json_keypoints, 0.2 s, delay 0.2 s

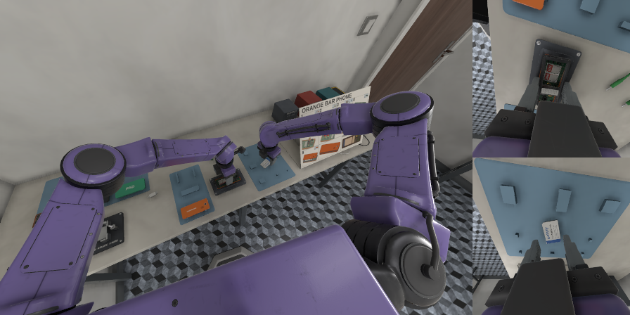R 497 -302 900, 8 -18 -98, 91 41 0, 48. L 463 -81 894, 0 0 -100, 98 20 0, 48. Base. Head -17 54. Camera 120 -22 1531, 56 -17 -81, -29 -96 0
{"right": {"points": [487.5, -280.5, 1017.6, 466.1, -315.7, 899.9, 528.0, -288.2, 899.9]}, "left": {"points": [462.9, -80.8, 1014.5, 495.8, -73.9, 894.4, 429.5, -87.1, 894.5]}, "base": [0.0, 0.0, 0.000], "head": [-0.299, 0.950]}

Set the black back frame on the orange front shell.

{"right": {"points": [487.6, -280.3, 1017.5, 466.2, -315.6, 899.8, 528.1, -288.0, 899.8]}, "left": {"points": [461.2, -84.8, 1010.8, 493.0, -81.0, 890.7, 428.9, -88.6, 890.9]}, "base": [-0.1, 0.0, 0.000]}
